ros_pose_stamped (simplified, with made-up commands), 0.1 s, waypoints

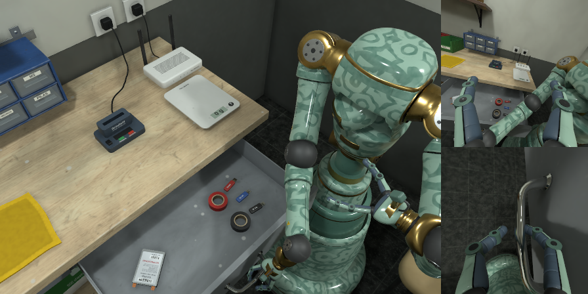R 474 38 43, 53 -23 -81, 0 -96 28, 17, tips 0 -14 96, 0 14 97. L 364 117 492, -4 -100 -7, -98 2 21, 83, tips 0 50 96, 0 -49 97. Camera 776 216 1021, -44 -46 -77, -72 69 0
right_pose: {position: {x: 0.4743, y: 0.0378, z: 0.0432}, orientation: {x: 0.951, y: 0.040, z: 0.275, w: 0.134}}
right_gripper: {position: 0.0173}
right_thumb: {thumb_x: 0.0000, thumb_y: -0.0141, thumb_z: 0.0964}
right_index: {index_x: 0.0000, index_y: 0.0141, index_z: 0.0968}
left_pose: {position: {x: 0.3641, y: 0.1165, z: 0.4922}, orientation: {x: 0.559, y: -0.471, z: 0.418, w: 0.539}}
left_gripper: {position: 0.0832}
left_thumb: {thumb_x: 0.0000, thumb_y: 0.0497, thumb_z: 0.0964}
left_index: {index_x: 0.0000, index_y: -0.0494, index_z: 0.0967}

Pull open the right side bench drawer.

right_pose: {position: {x: 0.4744, y: 0.0383, z: 0.0437}, orientation: {x: 0.951, y: 0.041, z: 0.274, w: 0.137}}
right_gripper: {position: 0.0172}
right_thumb: {thumb_x: 0.0000, thumb_y: -0.0143, thumb_z: 0.0963}
right_index: {index_x: 0.0000, index_y: 0.0140, index_z: 0.0968}
left_pose: {position: {x: 0.3641, y: 0.1167, z: 0.4922}, orientation: {x: 0.560, y: -0.471, z: 0.418, w: 0.538}}
